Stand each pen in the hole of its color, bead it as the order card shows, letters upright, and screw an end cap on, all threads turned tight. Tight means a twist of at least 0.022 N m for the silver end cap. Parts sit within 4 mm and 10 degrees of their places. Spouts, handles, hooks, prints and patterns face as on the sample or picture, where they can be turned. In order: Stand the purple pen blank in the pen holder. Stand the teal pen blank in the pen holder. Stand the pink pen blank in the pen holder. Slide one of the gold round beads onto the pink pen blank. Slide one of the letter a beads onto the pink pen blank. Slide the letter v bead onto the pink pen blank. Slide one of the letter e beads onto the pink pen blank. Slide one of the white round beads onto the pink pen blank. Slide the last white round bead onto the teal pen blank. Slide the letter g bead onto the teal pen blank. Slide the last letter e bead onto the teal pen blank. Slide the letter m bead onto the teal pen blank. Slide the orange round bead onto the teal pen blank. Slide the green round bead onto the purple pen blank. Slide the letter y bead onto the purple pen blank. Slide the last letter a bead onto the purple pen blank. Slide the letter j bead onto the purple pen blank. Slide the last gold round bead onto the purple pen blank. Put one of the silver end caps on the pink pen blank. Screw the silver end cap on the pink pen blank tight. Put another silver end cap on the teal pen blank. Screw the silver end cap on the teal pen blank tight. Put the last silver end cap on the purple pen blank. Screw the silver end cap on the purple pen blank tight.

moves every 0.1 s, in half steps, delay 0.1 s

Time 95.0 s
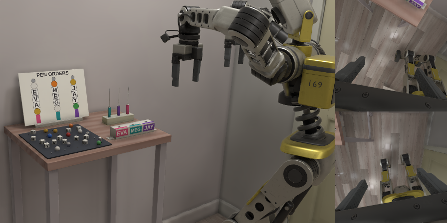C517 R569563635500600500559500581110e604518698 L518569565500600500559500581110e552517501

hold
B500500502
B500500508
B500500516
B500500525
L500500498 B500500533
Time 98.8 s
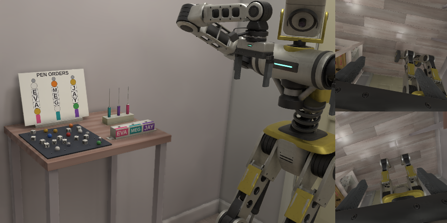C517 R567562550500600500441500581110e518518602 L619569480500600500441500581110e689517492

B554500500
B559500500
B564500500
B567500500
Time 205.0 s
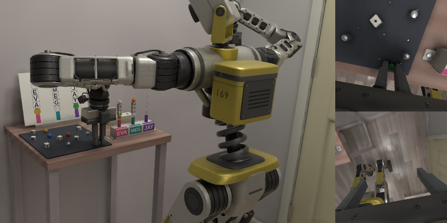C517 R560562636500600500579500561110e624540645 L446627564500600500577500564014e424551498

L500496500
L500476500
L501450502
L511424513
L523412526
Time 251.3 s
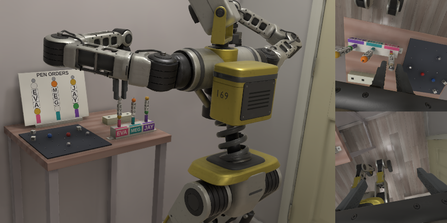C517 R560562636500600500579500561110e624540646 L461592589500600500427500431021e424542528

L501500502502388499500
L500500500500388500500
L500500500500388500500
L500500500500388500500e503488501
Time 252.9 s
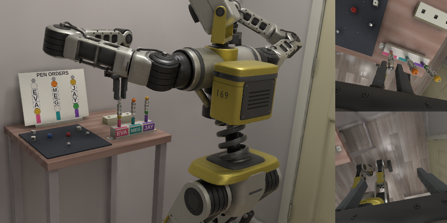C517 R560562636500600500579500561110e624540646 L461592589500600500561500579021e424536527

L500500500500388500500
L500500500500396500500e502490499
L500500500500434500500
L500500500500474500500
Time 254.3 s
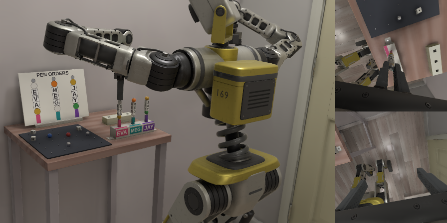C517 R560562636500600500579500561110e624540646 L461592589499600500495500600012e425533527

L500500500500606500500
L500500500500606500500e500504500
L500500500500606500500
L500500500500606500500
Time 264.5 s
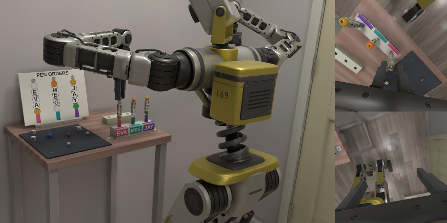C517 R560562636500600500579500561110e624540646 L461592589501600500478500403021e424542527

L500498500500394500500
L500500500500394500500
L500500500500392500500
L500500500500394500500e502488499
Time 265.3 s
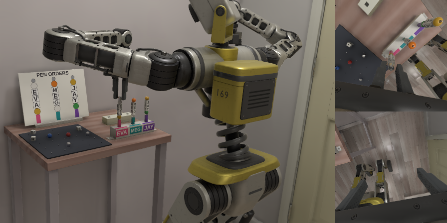C517 R560563636500600500579500561110e624540646 L461592589500600500597500477021e424538527

L500500500500394500500
L500500500500394500500
L500500500500394500500e502488499
L500500500500394500500
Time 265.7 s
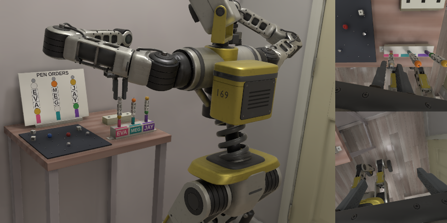C517 R560563636500600500579500561110e624540646 L461592589500600500585500553021e424536527

L500500500500394500500
L500500500500394500500
L500500500500394500500e504486501
L500500500500400500500
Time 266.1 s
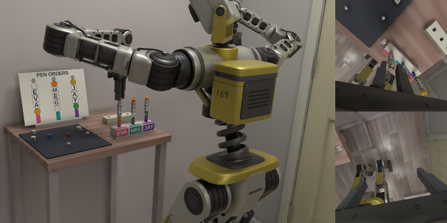C517 R560563636500600500579500561110e624540646 L461592589500600500523500597021e425535527

L500498500502436499500
L500500500502476499500
L500500500
L500500500500500500488
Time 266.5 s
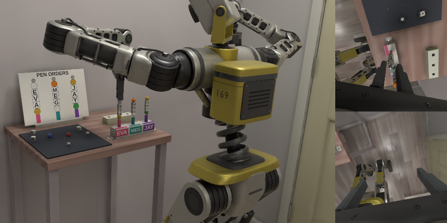C517 R560562636500600500579500561110e624540646 L461592589500600500476500597021e425533526

hold
hold
hold
hold
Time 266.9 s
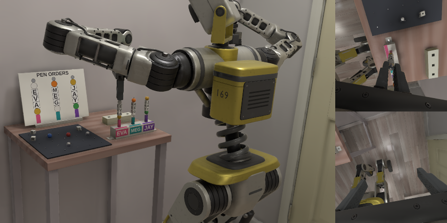C517 R560562636500600500579500561110e624540646 L461592589500600500475500597012e425533526

hold
L500500500498544501500
L500500500498588501500
L500500500500606500500e498508501
L500500500500606500500
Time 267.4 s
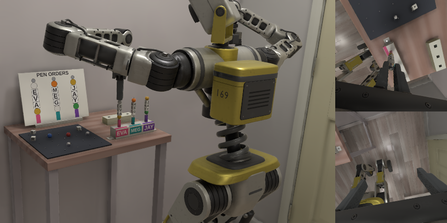C517 R560563636500600500579500561110e624540646 L461592589500600500507500600012e425534527

L500500500500606500500
L500500500500606500500
L500500500500606500500e500502500
L500500500500606500500
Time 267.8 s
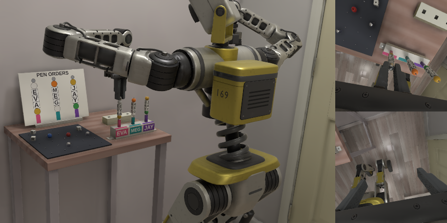C517 R560563636500600500579500561110e624540646 L461592589500600500575500566012e424536527

L500500500500606500500
L500500500500606500500
L500500500500606500500
L500500500500606500500e501502502
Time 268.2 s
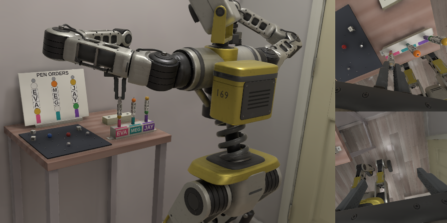C517 R560563636500600500579500561110e624540646 L461592589500600500600500494012e424538527

L500500500500606500500
L500500500501606502500
L500500500500606500500
L500500500500606500500
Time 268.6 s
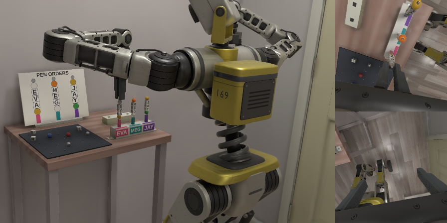C517 R560562636500600500579500561110e624540646 L461592589500600500567500426012e424539527

L500500500500606500500e501500502
L500500500500606500500
L500500500500606500500
L500500500500606500500
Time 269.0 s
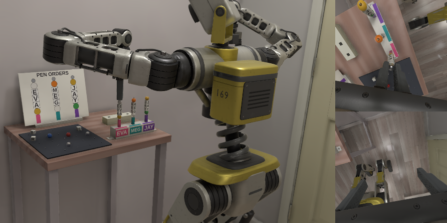C517 R560562636500600500579500561110e624540646 L461592589500600500495500400012e424540527

L500500500500606500500
L500500500500608500500e501502502
L500500500500608500500
L500500500500606500500
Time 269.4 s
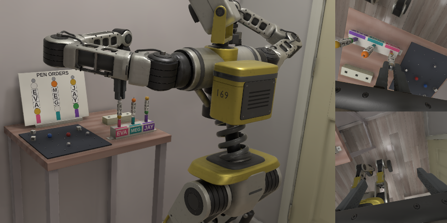C517 R560563636500600500579500561110e624540646 L461592589500600499426500433012e423542528

L500500500500606500500
L500500500500600500500e500500500
L500500500500564500500
hold
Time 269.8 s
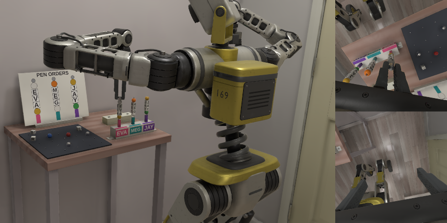C517 R560562636500600500579500561110e624540646 L461592589500600500400500502012e423544528

L500500500500504500500
hold
hold
L500500500500492500500
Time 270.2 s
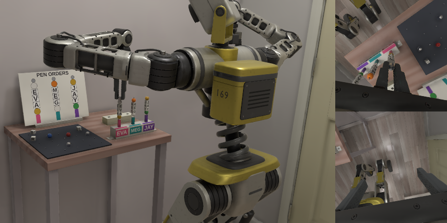C517 R560563636500600500579500561110e624540646 L461592589500600500401500513012e423543528

L500500500500484500513
L500500500500486500500
hold
hold
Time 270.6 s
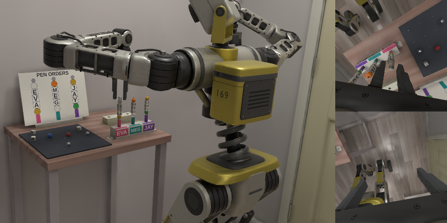C517 R560563636500600500579500561110e624540646 L461592589500600500400500505025e423543528

hold
hold
L500496500
L500476500
L496458499500496500500
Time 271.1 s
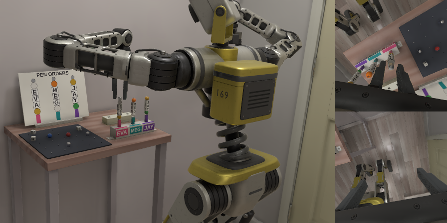C517 R560563636500600500579500561110e624540646 L461591589500600499400500505025e423543528

L485458499500472500500
L475474495500444500500
L469494495500422500500
L465512497500408500500e496500476
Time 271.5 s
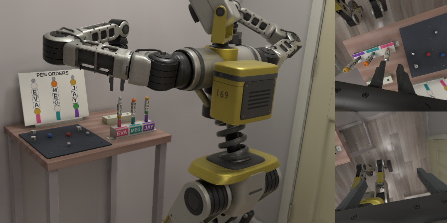C517 R560562636500600500579500561110e624540646 L456584588500600500405500469025e423540525

L465524497500402500500e496502476
L467528496500402500500e497504478
L471534495500402500500
L473536496500402500500
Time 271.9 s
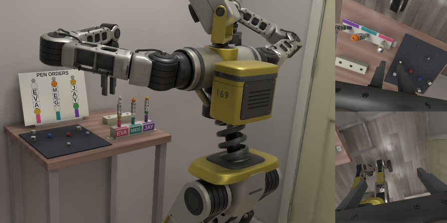C517 R560563636500600500579500561110e624540646 L450589588500600500442500419025e423541522

L473538496500402500500
L474538498500402500500
L476540497500402500500e498512488
L476540497501400502500e499510490
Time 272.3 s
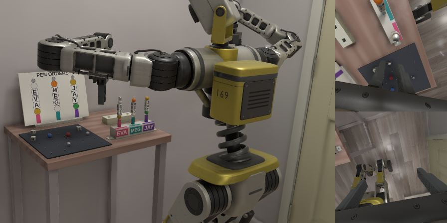C517 R560562636500600500579500561110e624540646 L444598587501600500519500402025e422545518

L476540497500400500500e499510492
L476542497500402500500e499512490
L476540497500402500500e499514490
L475540495500402500500e499514492
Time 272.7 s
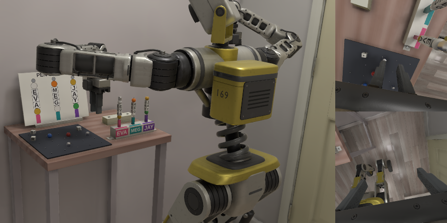C517 R560563636500600500579500561110e624540646 L439606586500600500574500433025e422547516

L478542497500402500500
L478542497500402500500
L480540498500404500500
L485538499501410502500
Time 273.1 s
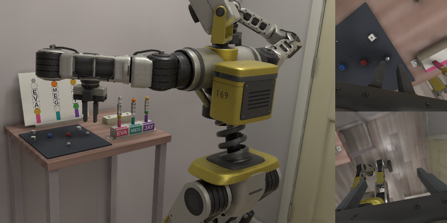C517 R560562636500600500579500561110e624540646 L434615586500600500600500499025e422550515

L491528499501434502500
L496518499500458500500e499500498
L498508501500480500500
L500502500500494500500
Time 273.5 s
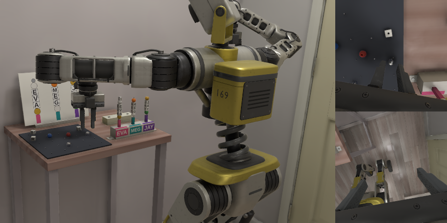C517 R560562636500600500579500561110e624540646 L432621585500600500591500541025e422553515

hold
hold
L500512500
L500524500
L500530500
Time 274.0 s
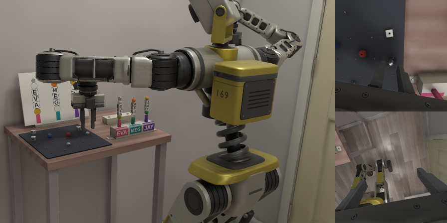C517 R560563636500600500579500561110e624540646 L432621585500600500591500542025e422553515

L500526500
L500516500
hold
hold
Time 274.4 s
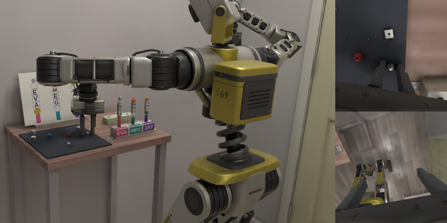C517 R560563636500600500579500561110e624540646 L432627585500600500591500542025e422555516

L500498500500500500475
hold
hold
hold
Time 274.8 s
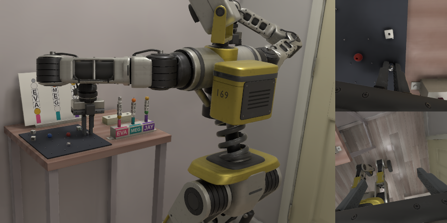C517 R560563636500600500579500561110e624540646 L432627585500600500591500542012e422555516

L500496500
L500476500
L500452500
L507432502500492500500
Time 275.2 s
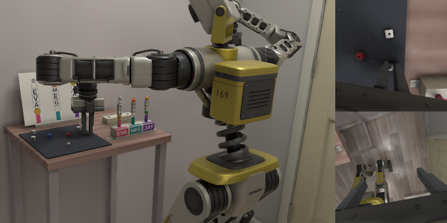C517 R560563636500600500579500561110e624540646 L432623585500600500591500542012e422554515

L516424505500484500500
L526424508500476500500
L531430511499470498500e501470516
L535432512499466498500e502466520
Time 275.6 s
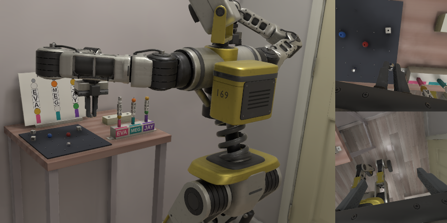C517 R560562636500600500579500561110e624540646 L436607587499600501584500554012e422549515

L536434514500464500500
L538440513500464500500
L542444514500466500500
L547454514500466500500
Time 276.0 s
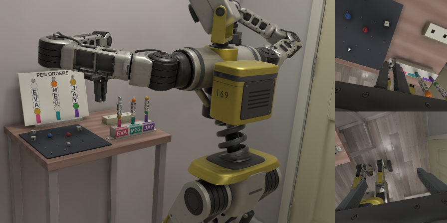C517 R560562636500600500579500561110e624540646 L444594589500600500567500574012e423543520

L550462517500464500500
L555472520499464498500
L559480521499466498500
L564490521500466500500
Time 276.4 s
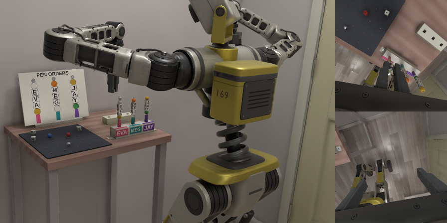C517 R560562636500600500579500561110e624540646 L456586593500600500546500589012e424538527

L566498523500466500500e516480549
L562502522500470500500
L552504519502474499500
L535504512502482499500
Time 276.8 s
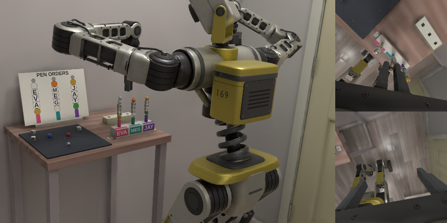C517 R560562636500600500579500561110e624540646 L469586598499600500525500597012e427534538

L519502506500490500500
L507500502
hold
hold
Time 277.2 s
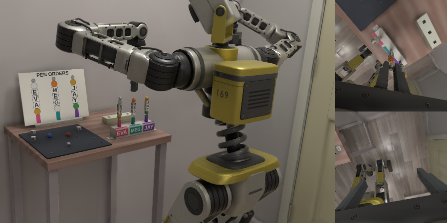C517 R560563636500600500579500561110e624540646 L473586599499600500518500598012e429534542

L500516500
L500530500501500497500
L498532501
L500522500
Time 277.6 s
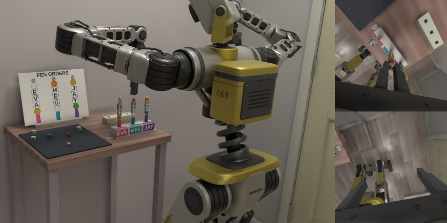C517 R560563636500600500579500561110e624540646 L473590599500600500518500598012e429535542

L500512500
hold
hold
L500502500500544500500
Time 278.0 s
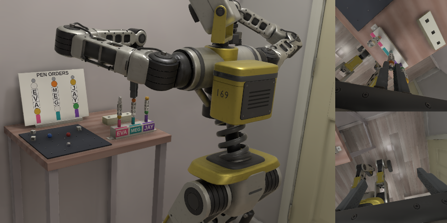C517 R560562636500600500579500561110e624540646 L473592599500600500518500598012e428537542

L500502500500590500500e501504502
L500502500500608500500
L500502500500608500500
L500502500500610500500
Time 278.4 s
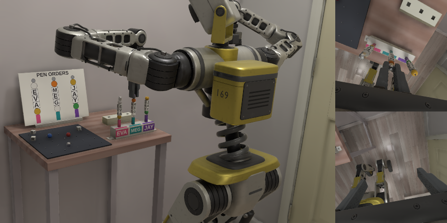C517 R560563636500600500579500561110e624540646 L473592599500600500571500570012e428538542

L500502500500610500500
L500502500500610500500e501506504
L500502500500610500500
L500502500500610500500
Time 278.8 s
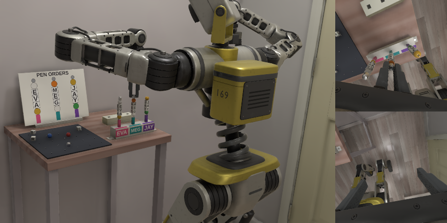C517 R560562636500600500579500561110e624540646 L473592599500600500600500498012e428540542

L500502500500608500500
L500502500500608500500
L500502500501610502500e501506504
L500502500501610502500
